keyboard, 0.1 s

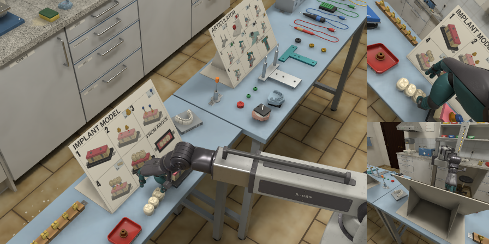R -116 1249 912, 0 100 1, -91 0 40, 60, tips 15 10 122, 24 85 123, 6 85 123, -9 31 78, -18 32 70. Base. Camera 2227, -1 71 70, 100 1 0

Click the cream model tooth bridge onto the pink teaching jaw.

> f6 s1
